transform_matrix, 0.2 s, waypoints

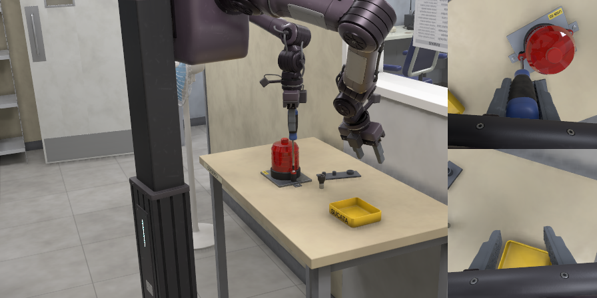R 427 -249 944, 49 13 -86, 25 -97 0, 55. L 381 52 977, 0 0 -100, 67 75 0, 29. Base. Camera -651 -1378 1476, 45 84 -31, 87 -49 -5
right matrix: 0.836 0.253 0.488 0.427 0.218 -0.968 0.128 -0.249 0.504 -0.001 -0.864 0.944; gripper: 0.055
left matrix: -0.745 0.667 0.001 0.381 0.667 0.745 0.001 0.052 0.000 0.002 -1.000 0.977; gripper: 0.029
base: 0.000 0.000 0.000

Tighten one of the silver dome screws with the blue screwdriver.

right matrix: 0.834 0.256 0.489 0.427 0.221 -0.967 0.131 -0.248 0.506 -0.001 -0.863 0.945
left matrix: -0.802 0.598 -0.001 0.380 0.598 0.802 0.002 0.053 0.002 0.001 -1.000 0.968; gripper: 0.000
base: 0.000 -0.001 0.000
